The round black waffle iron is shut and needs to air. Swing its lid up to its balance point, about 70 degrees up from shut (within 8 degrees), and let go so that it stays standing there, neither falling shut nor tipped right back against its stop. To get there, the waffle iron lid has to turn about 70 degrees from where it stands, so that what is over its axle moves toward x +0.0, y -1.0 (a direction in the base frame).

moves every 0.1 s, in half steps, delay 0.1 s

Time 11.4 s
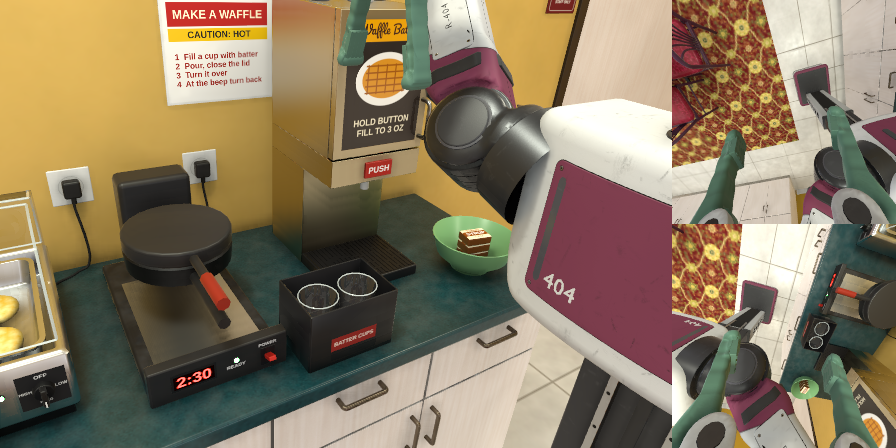C529 R514530385500600500449500586100e534495437 L565529255500600500449500586100e623487265

hold
R500502500 L500502500
R500510500e500510500 L500510500e500510500
R500522500e501522499 L500522500e500522500
R500530500e501532499 L500530500e500532500
R500538500e499538501 L500538500e500538500
R500548500e494544503 L500548500e502542496
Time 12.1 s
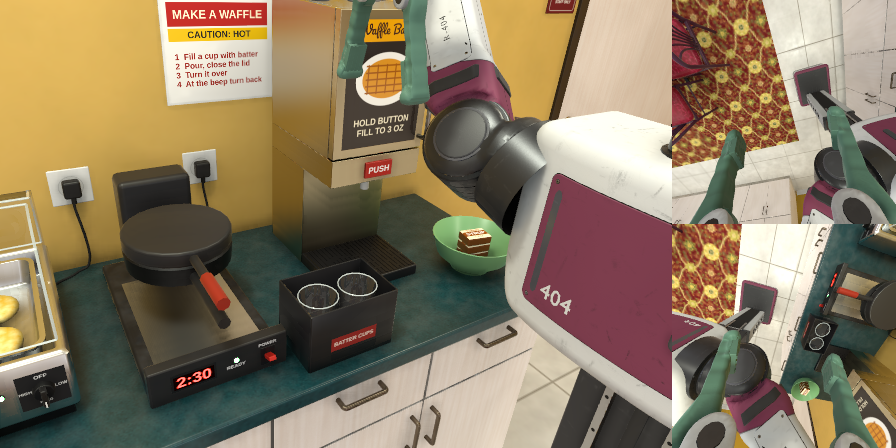C529 R514534385500600500449500586100e533500437 L565534255500600500449500586100e623491265

R500550500e493546504 L500550500e502544496
R500544500e499542501 L500544500e501542499
R500542500e499542501 L500542500e500542500
R500538500e501540499 L500538500e499540501
R500538500e501540499 L500538500e499540501
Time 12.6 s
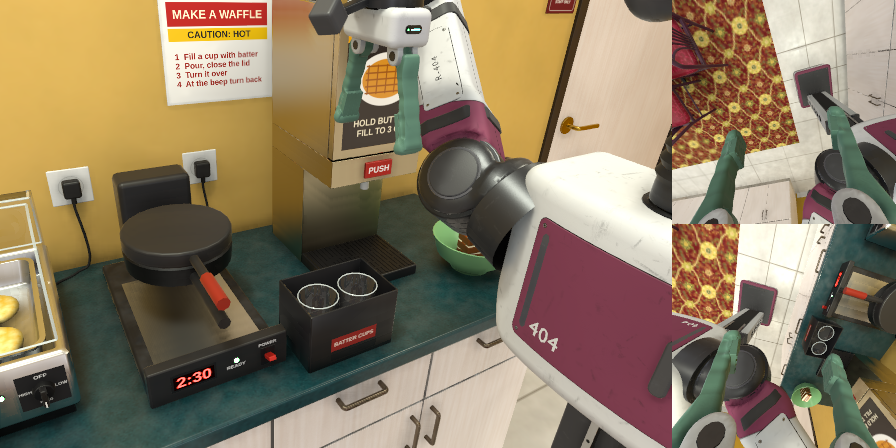C529 R514547385500600500449500586100e532512438 L565546255500600500449500586100e623503264

R500540500e500540500 L500540500e500540500
R500540500e500540500 L500540500e500540500
R500540500e500540500 L500540500e500540500
R500538500e501540499 L500538500e500540500
R500540500e500540500 L500540500e500540500
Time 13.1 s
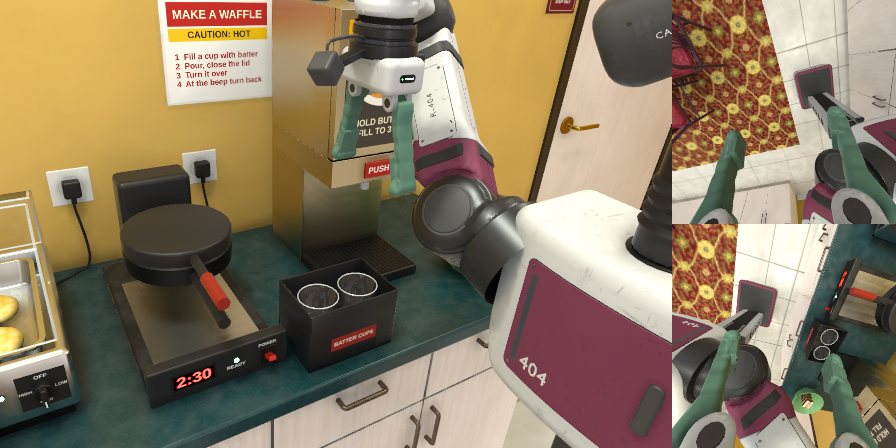C529 R514557385500600500449500586100e532523438 L565556255500600500449500586100e623514264

R500540500e500540500 L501540501e500540500
R500540500e500542500 L501542501e500542500
R500540500e501542499 L500540500e500542500
R500540500e500542500 L500540500e500542500
R500540500e500540500 L500540500e500540500
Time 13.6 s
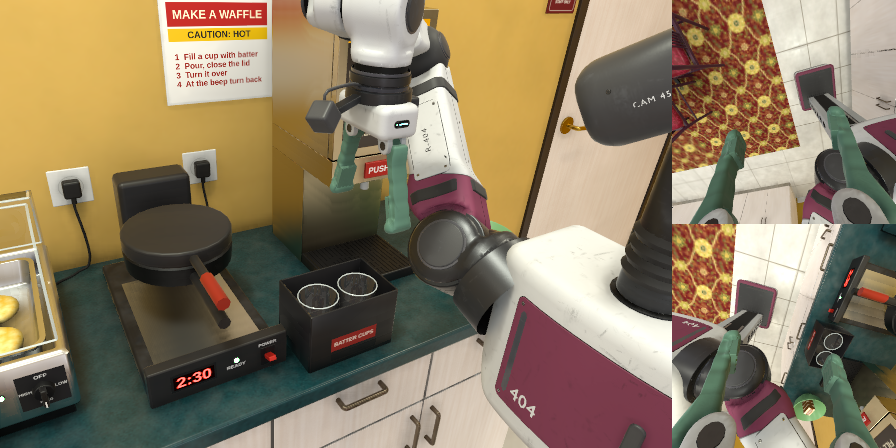C529 R514569385500600500449500586100e532534438 L565569255500600500449500586100e623525264

R500540500e499540501 L500540500e500540500
R500540500e500540500 L500538500e500540500
R500538500e501540499 L500538500e499540501
R501532501e507536496 L500532500e498538504
R501522501e509528495 L500522500e497530506
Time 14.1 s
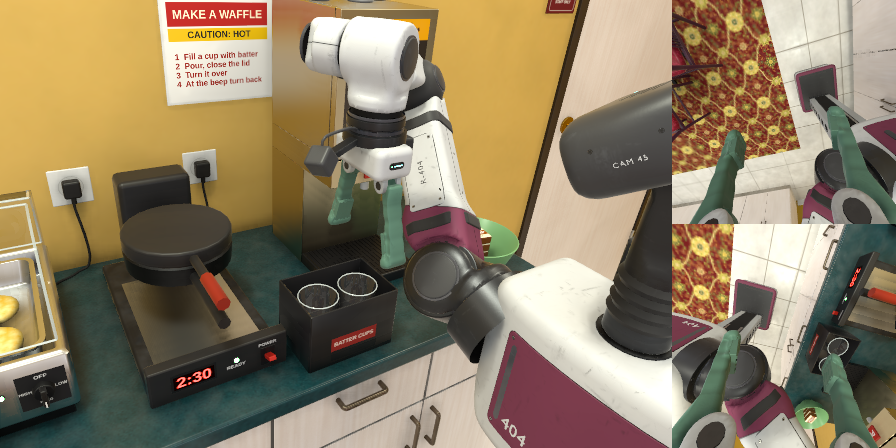C529 R514580385500600500449500586100e532546438 L565580255500600500449500586100e623536264

R500512500e506516497 L500512500e498518504
hold
R500502500
L500502500
hold
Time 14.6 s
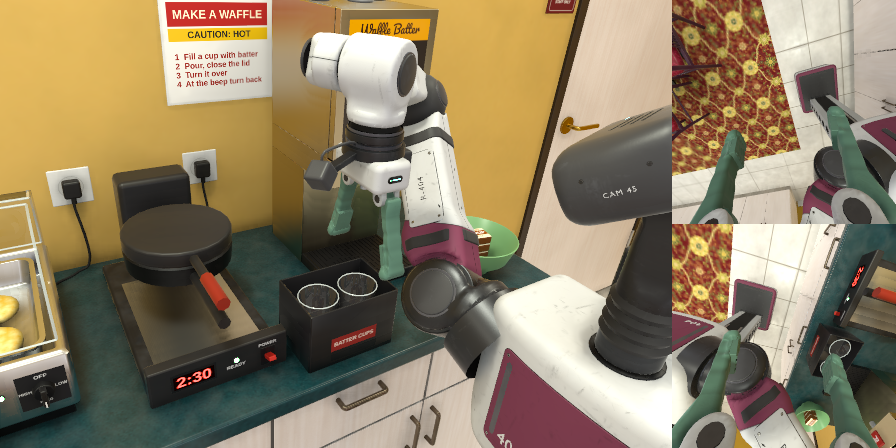C529 R514583385500600500449500586100e534549437 L565583255500600500449500586100e623541265

hold
R481508507501508504500
R460516516504518507500
R443522524505526509500
R433526528507530513500
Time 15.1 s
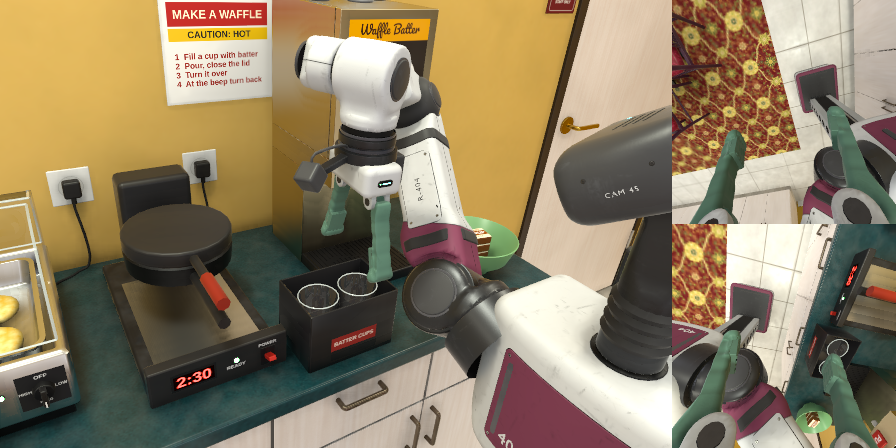C529 R510585386497600502455497589100e531551438 L565583255500600500449500586100e623541265

R431526529508532514500
R434526529508532514500
R438526528508532514500
R443524527509532516500
R444524525509532516500
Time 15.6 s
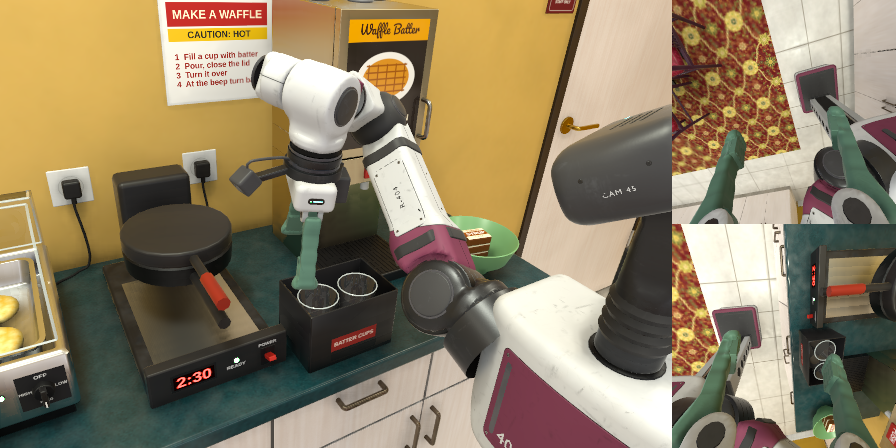C529 R492592394488599510484488598100e520558440 L565583255500600500449500586100e623541265

R447524525507534516500
R450524526507534516500
R453524526508532514460
R457524524508532514460
R460522524509532516460
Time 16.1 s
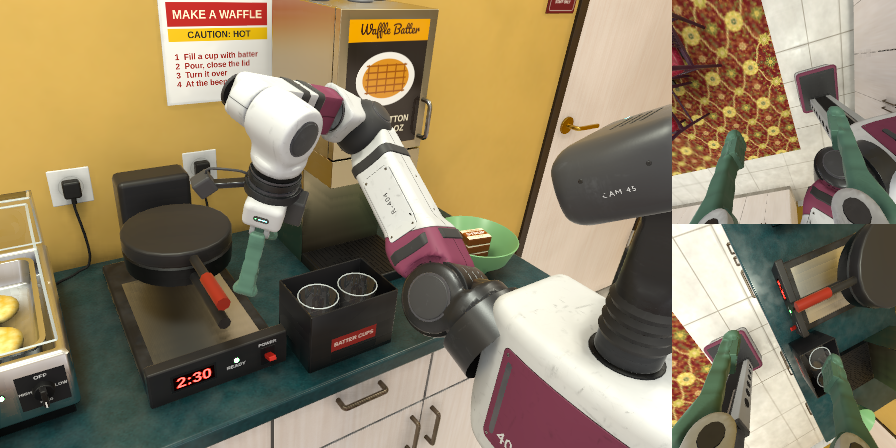C529 R477599401480595522517481597100e515561440 L565583255500600500449500586100e623541265

R464522523509532516500
R467522523507532516500
R468520522507532516460
R470520520507532513465
R477522519507532513500
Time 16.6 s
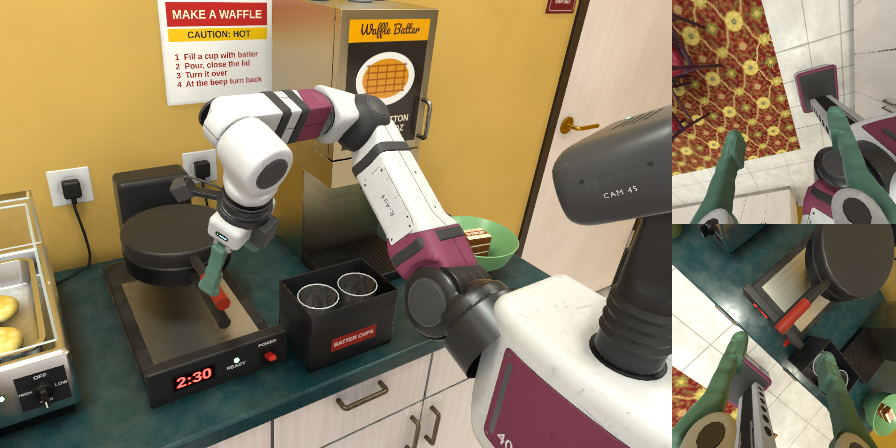C529 R467606408477590537549478585080e514557437 L565583255500600500449500586100e623541265

R481522518507532516500
R481520518507532516500
R484520518507530513500
R490518515505528511500
R493516513505526511500
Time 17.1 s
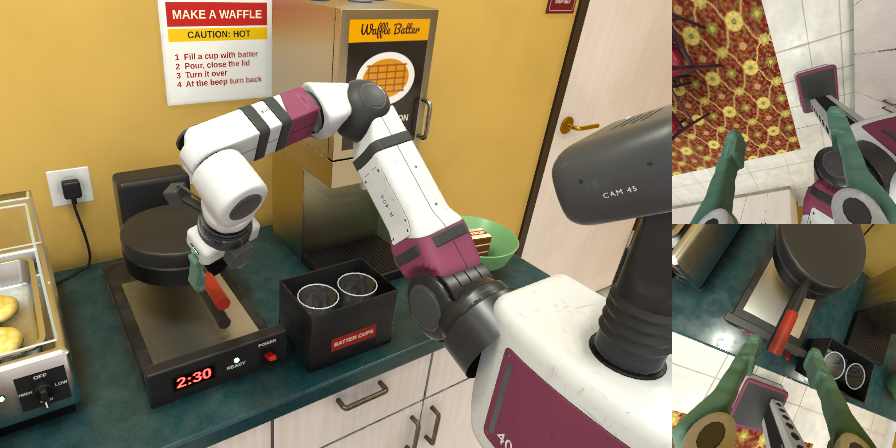C529 R462612414479584550574481564054e512551429 L565583255500600500449500586100e623541265

R494512511504520510500
R497510508504514507500
R500506506501508504500
hold
hold
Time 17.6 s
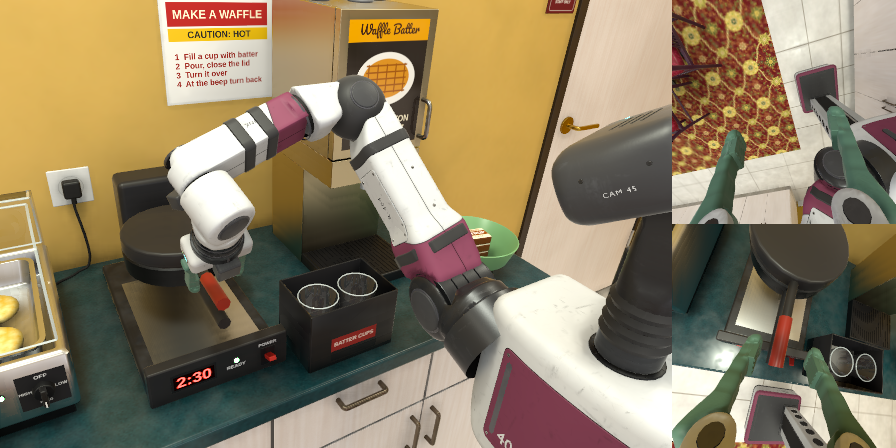C529 R460615416482581556586485549054e510549424 L565583255500600500449500586100e623541265

R495518513507500502500
R489536524513498505500
R487542527513498507500
R488540525511498509484
R491532520510498507500
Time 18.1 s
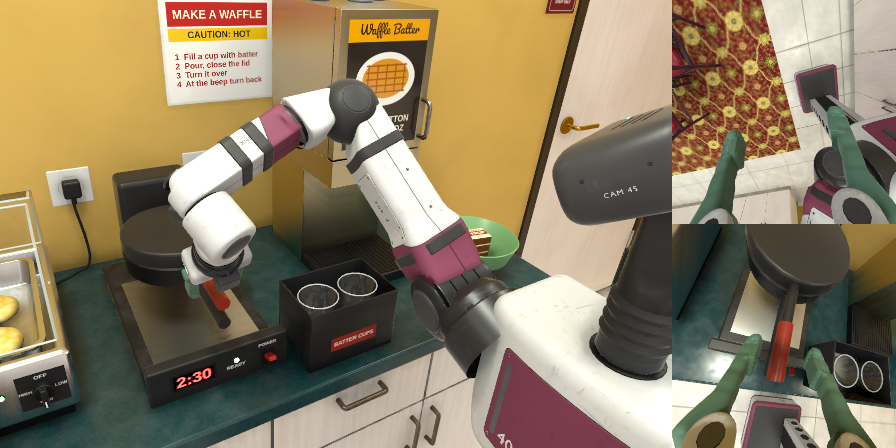C529 R459621421479576561586484549054e508550423 L565583255500600500449500586100e623541265

R494522514507498504500
R498510507
hold
hold
R500500500500500500472
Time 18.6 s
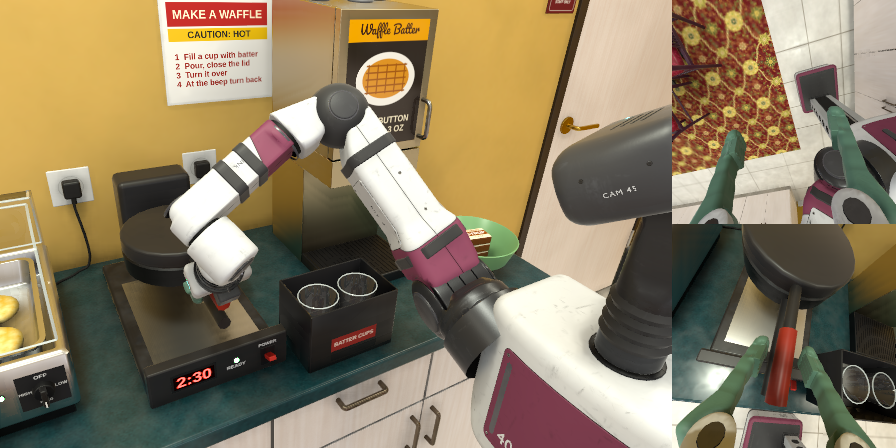C529 R457627424476572565586485549038e505551421 L565583255500600500449500586100e623541265

hold
hold
hold
hold
hold
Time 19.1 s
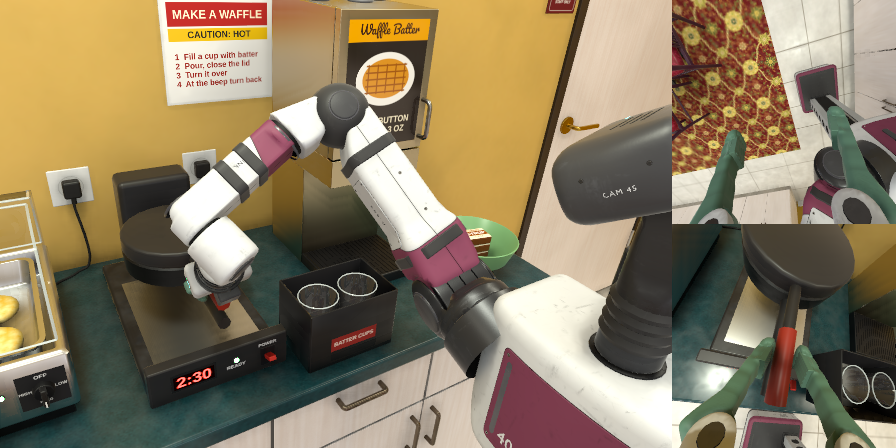C529 R457627424476572565586485549023e505551421 L565583255500600500449500586100e623541265

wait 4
R499498499
R497498497
hold
hold
hold
R497476500
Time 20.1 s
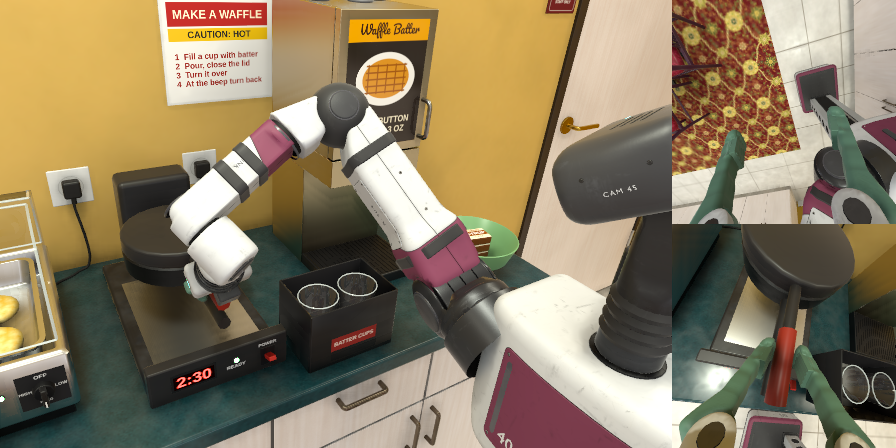C529 R457627424476572565586485549023e505551420 L565583256500600500449500586100e623541265

R496450501500498500500
R493420507501496501500
R488400514503494503500
R484396521501494504500
R481398526503494506500
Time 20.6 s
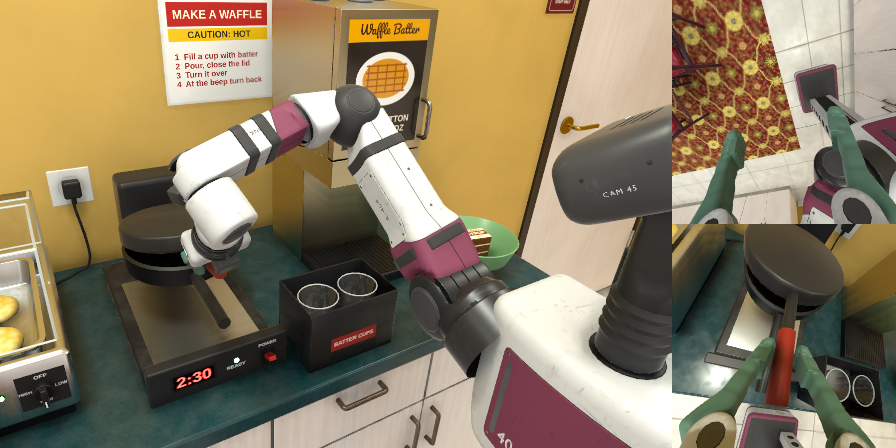C529 R457612426475573564584484551023e510554430 L565583255500600500449500586100e623541265

R476402533506494506500
R473404539506494506500
R469406546505494509500
R466410551507494510500
R462416558507494510500
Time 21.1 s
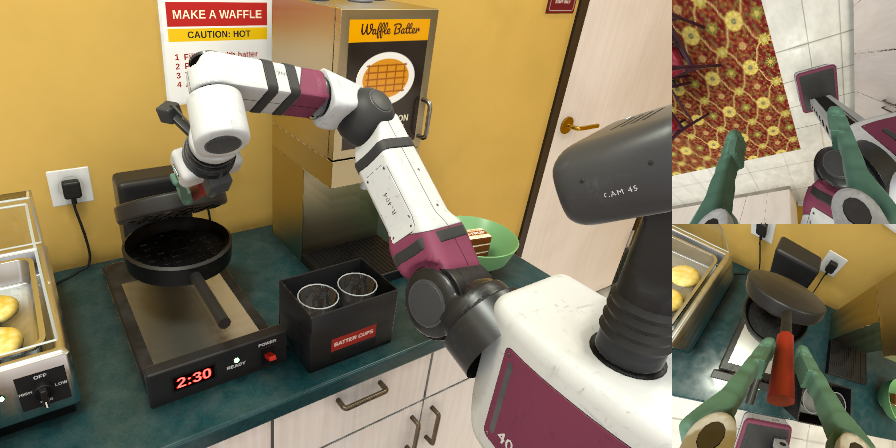C529 R451586435468571563582487556023e515555435 L565583255500600500449500586100e623541265

R460420563508494512500
R457426568510496513500
R454432571510496513500
R453440575511496514500
R453448578511496514500
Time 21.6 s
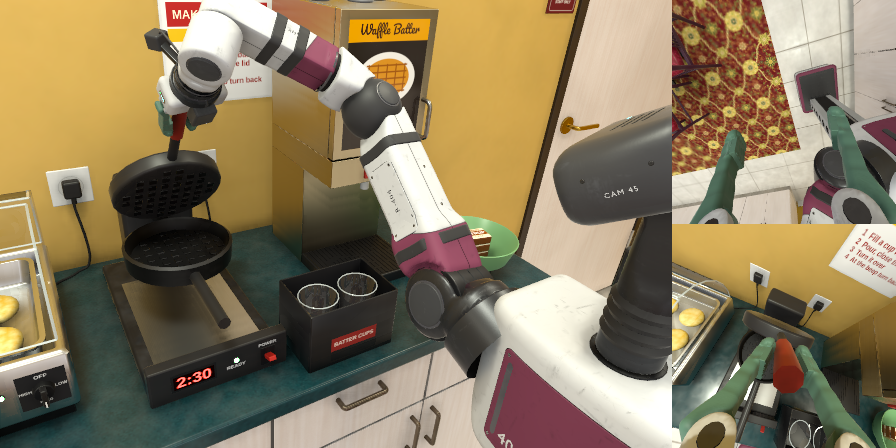C529 R442567451460565565580490559023e517551432 L565583255500600500449500586100e623541265

R457456571510498513500
R463466560510498513500
R472476546508498512500
R482482531505500509500
R493488515
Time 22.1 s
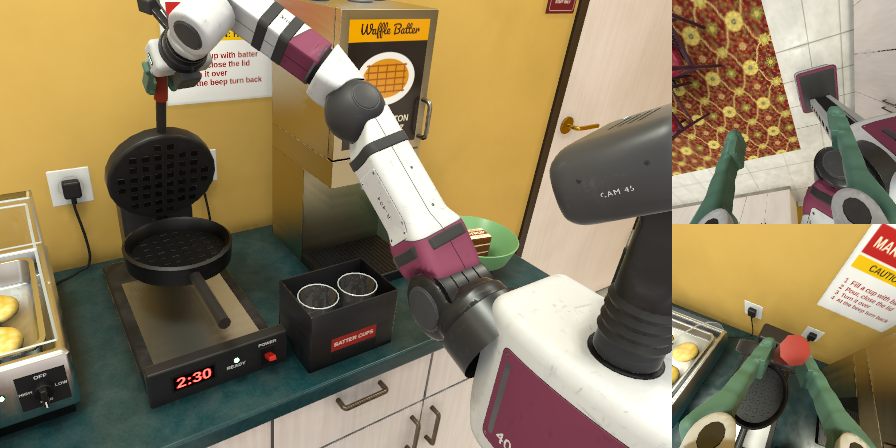C529 R430555471450555568578495562023e511551427 L565583256500600500449500586100e623541265

R498492504503500503500
hold
hold
hold
hold
R506496494
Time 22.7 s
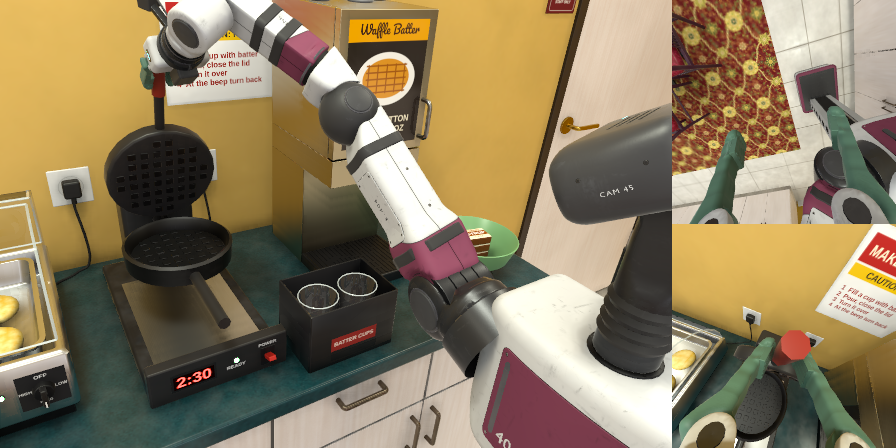C529 R429554473449553568579496562023e509552427 L565583256500600500449500586100e623541265

hold
R506494494
hold
hold
R506498497500500500513
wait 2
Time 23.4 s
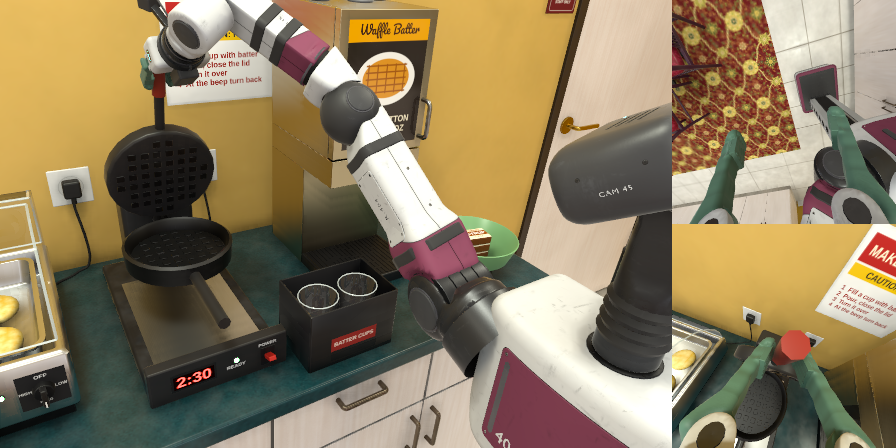C529 R429554473449552568579496562023e510552427 L565583256500600500449500586100e623541265

hold
R500500500
hold
R503502492500500500540
R516502474500500500540
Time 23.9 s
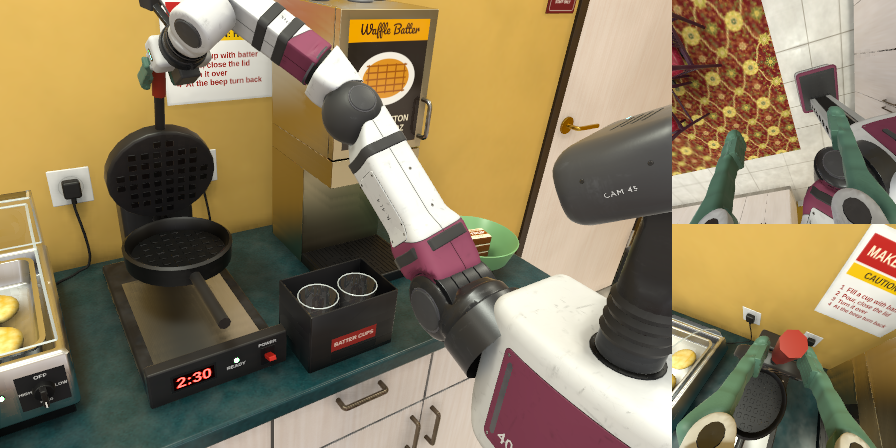C529 R429554473449552569579496562036e510552427 L565583255500600500449500586100e623541265

R530500450500500500540
R544498428500500500540
R550498419500502500540
R547498425499502499534
R538500436
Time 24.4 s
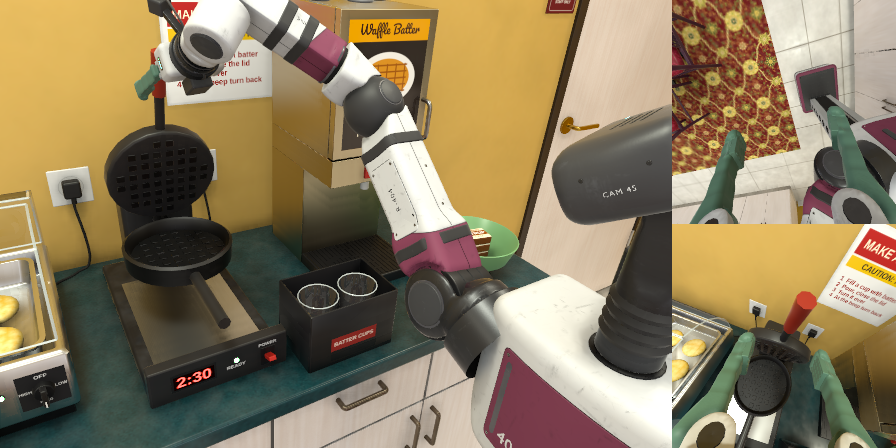C529 R436554460449552568578496562070e519550432 L565583255500600500449500586100e623541265

R531502446
R522504462
R512502483
hold
hold
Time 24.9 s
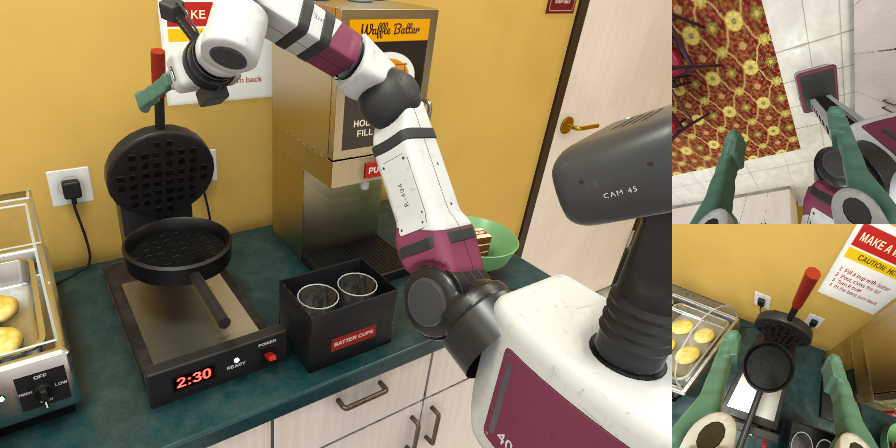C529 R445554445449552569579496561099e523547431 L565583255500600500449500586100e623541265

hold
hold
R500500500
R499500501
hold
hold
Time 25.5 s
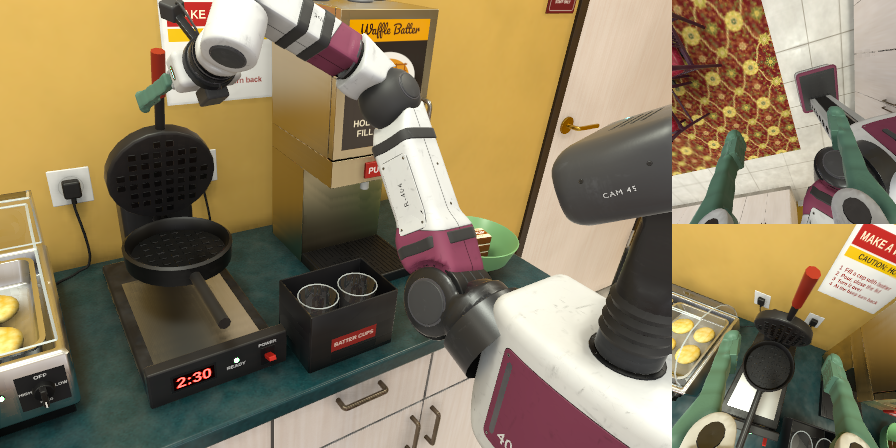C529 R445554445450553569579496561099e523547431 L565583255500600500449500586100e623541265

hold
R500500500
hold
hold
hold
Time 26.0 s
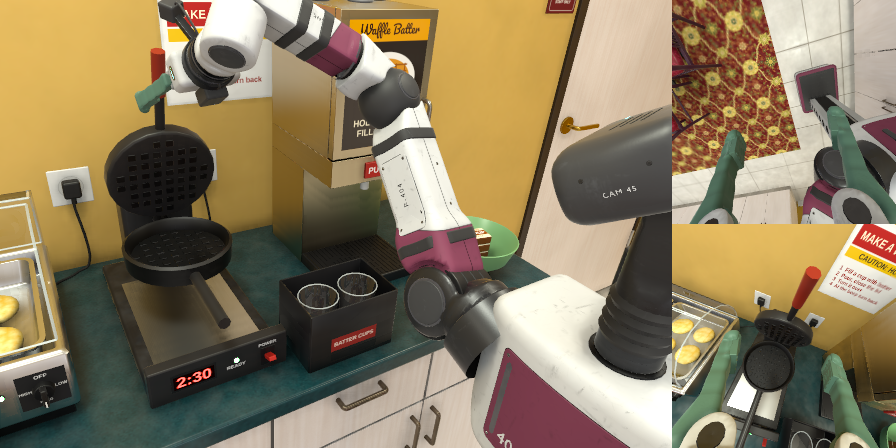C529 R445554446450553569579496561099e523547431 L565583255500600500449500586100e623541265

hold
hold
hold
hold
hold
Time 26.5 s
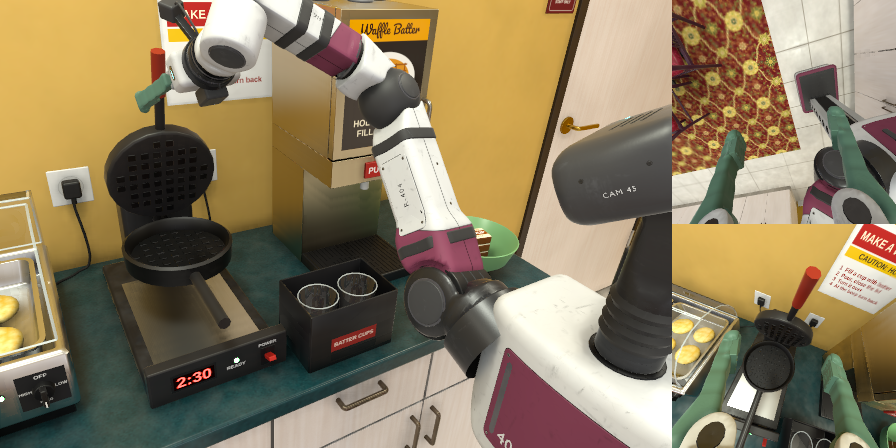C529 R445554446450553569579496561099e523547431 L565583255500600500449500586100e623541265

done
